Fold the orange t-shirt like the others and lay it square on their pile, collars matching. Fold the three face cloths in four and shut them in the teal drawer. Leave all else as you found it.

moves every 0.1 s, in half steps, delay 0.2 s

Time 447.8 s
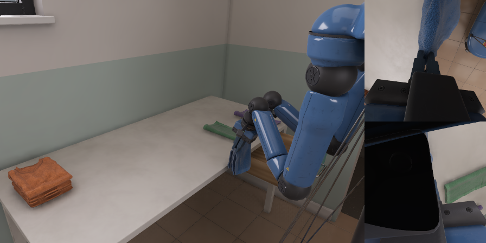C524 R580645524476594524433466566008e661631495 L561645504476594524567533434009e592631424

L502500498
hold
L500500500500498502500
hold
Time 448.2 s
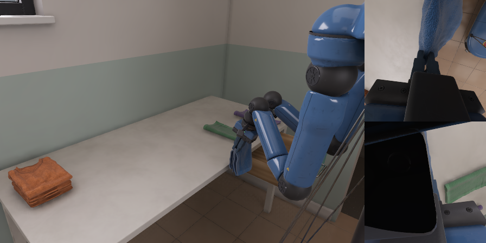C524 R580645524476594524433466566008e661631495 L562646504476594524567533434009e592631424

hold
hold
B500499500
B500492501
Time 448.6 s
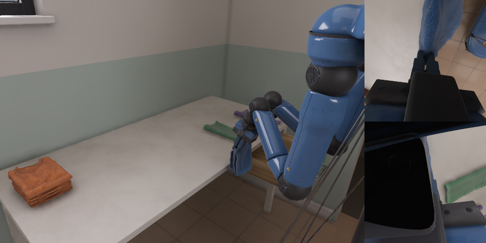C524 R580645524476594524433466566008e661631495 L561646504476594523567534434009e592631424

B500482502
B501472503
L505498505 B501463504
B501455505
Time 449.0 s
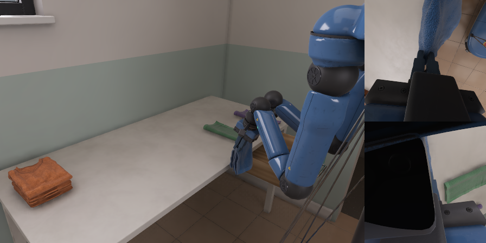C524 R583645527477594524432466565008e663631497 L564646507476594524568534435009e595631426

B501450505
B501446506
B501445506
B502444506
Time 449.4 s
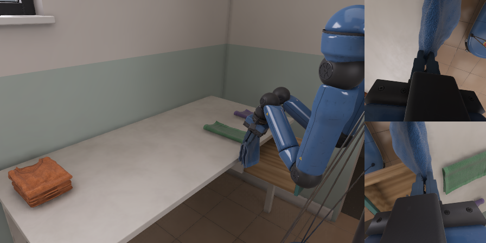C524 R596645542476594523431466565008e675631512 L578645522475594523569534436009e608631440

B502446506
B501450506
B501456505
B501462504
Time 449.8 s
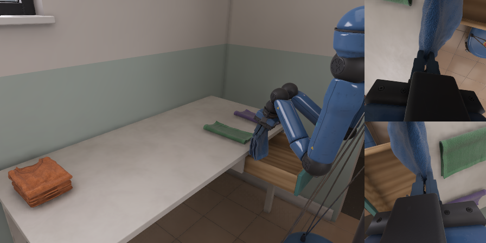C524 R611645559475594523430466563008e691631531 L593645539475594522570534437009e625631457

R499498496 B501470503
B500480502
B500491501
hold
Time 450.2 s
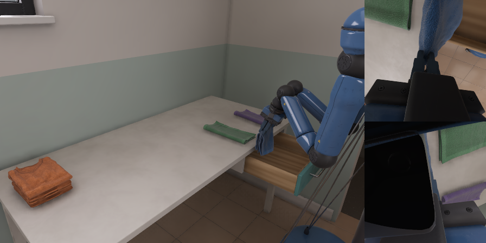C524 R621645571475594522430466562008e701631544 L603645550474594522570534438009e636631470

hold
hold
hold
hold
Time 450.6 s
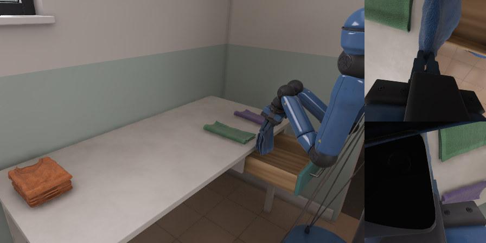C524 R621645571475594523429466562008e703631546 L603646550475594522571534438009e638631472

hold
hold
hold
hold
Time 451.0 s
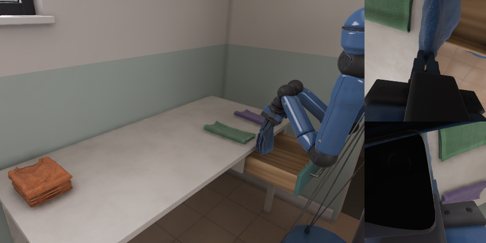C524 R621645571475594522429466562008e703631546 L603645550474594522571534438009e638631472

hold
L502500502
R506510503 L505508505
R507522505 L507520507
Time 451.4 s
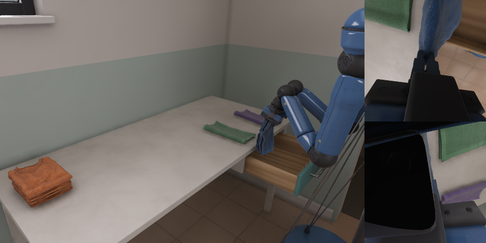C524 R621645571475594523429466562008e703631546 L603646550474594522571534438009e638631472

R507532507 L507530507
R505540505500500502500 L505536507
R504544502 L501542504
R500544504 L500546502
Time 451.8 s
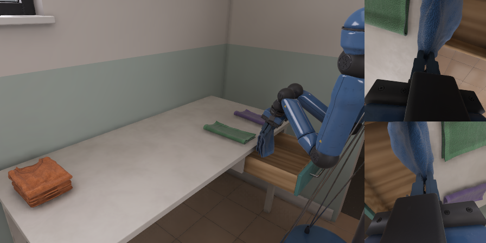C524 R622651572475594523429466562008e706631545 L604651552474594522571534438009e638631470

R498546504 L498546502
R498546502 L498546502
R498546502 L498546502
R498546502 L498546500
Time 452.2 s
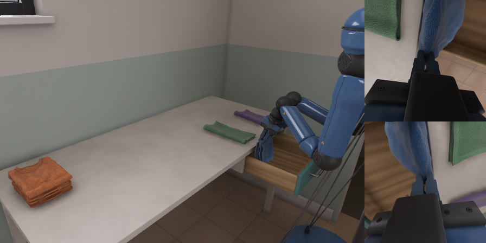C524 R622661573475594522430466563008e711632544 L604661552474594522571534438009e639632467

R498546500 L498546500
R498546500 L498546500
R502544498 L500546498
R506542497 L504544497
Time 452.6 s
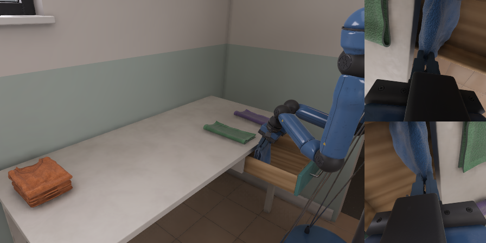C524 R622672573475594522430466563008e713632544 L604672553474594522571534438009e640632465

R516532488500498498500 L516532488
R527520477498498498500 L527518477498500498500
R534514470496500498500 L536512470497500496500
R538514467497500496500 L538514467497500494500
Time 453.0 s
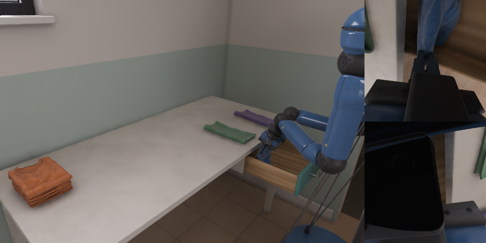C524 R624680571475594522429467562008e716631543 L606680551475594522571534438009e641632462

R538516468495500493500 L538518467495500493500
R534518472493500493500 L534520472493500493500
R525518479495500493500 L525518479493500493500
R516514486497500494500 L516512486
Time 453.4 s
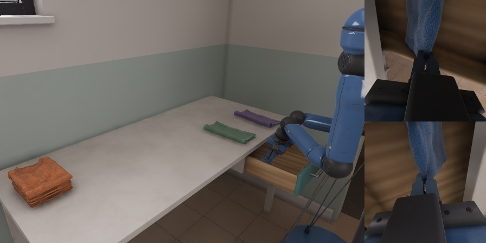C524 R632684564479596519428472563008e723631543 L614684543479596518572528437009e642631455

R509508491 L507506493498500498500
R504502497498500500500
R500498500
hold
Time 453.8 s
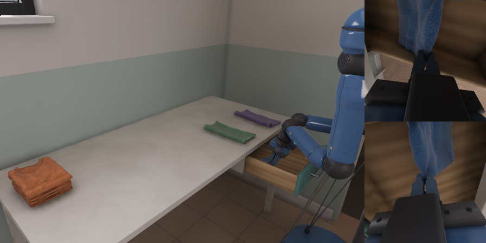C524 R635686561482597516427476564008e725631543 L617686541481597516573525436009e642631453

hold
hold
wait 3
R509500495498500498500 L509498495499500496500
R516500488497500496500 L516498488497498494500
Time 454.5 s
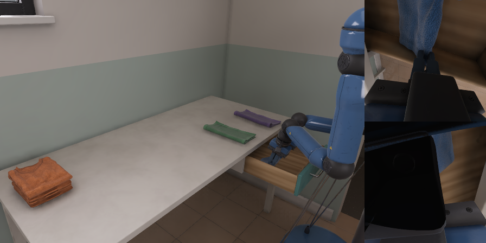C524 R635686561482597516427476564008e725631543 L617686541481597516573525436009e642631453

R522498483495500493500 L522498483495498493500
R527500479493500491500 L527500477493500491500
R529504475491500489500 L529504475491500489500
R527506477491500489500 L529506477491500491500
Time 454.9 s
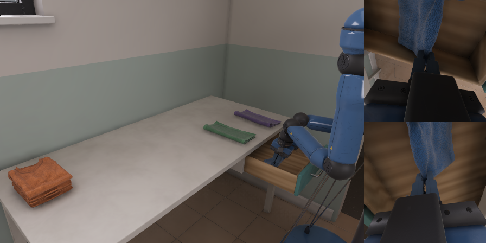C524 R639686558485598513426480565008e727630543 L621686538485598513574520436009e642631452

R520506482493500493500 L522506483493500493500
R516506488495500495500 L514506488497500494500
R509504493 L507504493
hold
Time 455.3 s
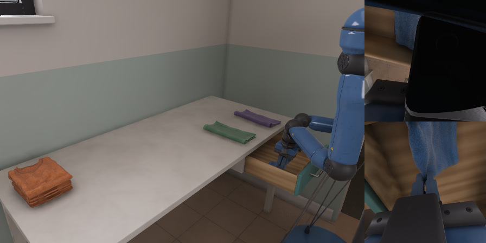C524 R644687554491599508425489566008e729630543 L626687534492599508575511435009e642631450

L500500500498500500500
hold
hold
R502506498498500498500 L502506496498500498500
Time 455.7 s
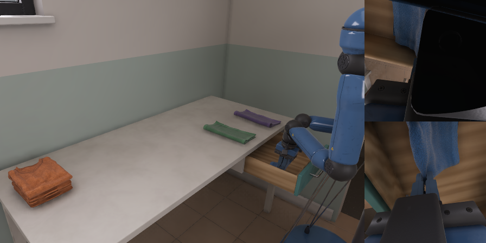C524 R645688553492599507425490566008e729630543 L627688533493600507575510435009e642631450

R505514495497500496500 L507514495
R507522493497500496500 L509522493497500496500
R509526491497500494500 L509528489495502493500
R509528491495500493500 L509528491495502493500
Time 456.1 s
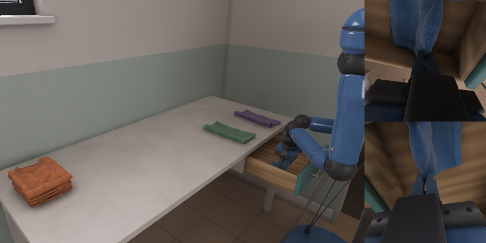C524 R645690552494600505425492566008e729630543 L628690532494600506575508435009e642631450

R509530493495500495500 L509530493495500495500
R509530493497500496500 L507530495497500496500
R507528495497500496500 L507528495499500496500
R504524497 L504522497498500498500
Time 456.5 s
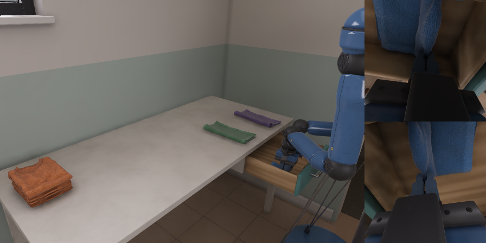C524 R647697551498600502425498566008e728630543 L630697530498600502575502434009e642631451

R502516498498500498500 L502516496
R500506498
R500502500 L500502500
L500500500
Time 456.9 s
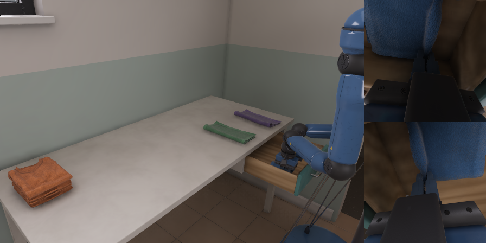C524 R648701550500600500425500566008e727630543 L630701529500600501575501434009e642631451

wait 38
R500500500500500500510 L500500500498500500510
R502498498500500502516 L500500500498500500515
R504498497 L502500498
R504500497500500500515 L504498497500500500519
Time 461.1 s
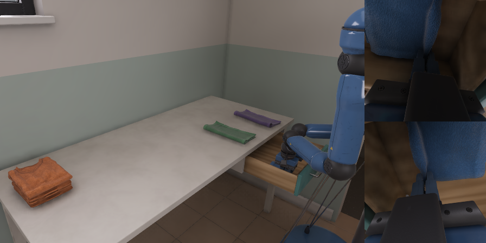C524 R648701550500600500425500566008e727630543 L630701529500600500575500434009e642631451

R504500497 L505498495
R506498497 L505498495
R504496497 L504496497
R502492496500500500508 L502492498500500500508
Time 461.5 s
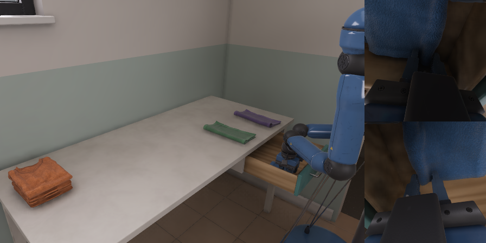C524 R649701549500600500425500566028e728630543 L631701529500600500575500434028e642631451

R500482498 L502484498
R500472500500500500506 L500472500500498500506
R498460504502500500500 L496460503
R491448507504500502500 L491448507502500502500
